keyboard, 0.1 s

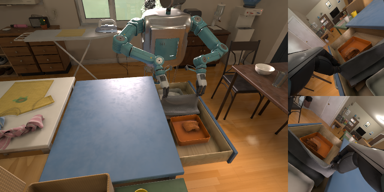R 143 624 774, 9 99 -13, 14 -14 -98, 0, tips 13 39 124, 21 48 125, 4 48 126. L 367 629 800, -4 99 -14, -13 14 98, 0, tips 15 -41 125, 22 -52 126, 5 -47 125. Base. Camera 785, 0 63 78, 100 -1 0

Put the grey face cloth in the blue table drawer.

R> a1 f5 w3 j1 L> f5 w3
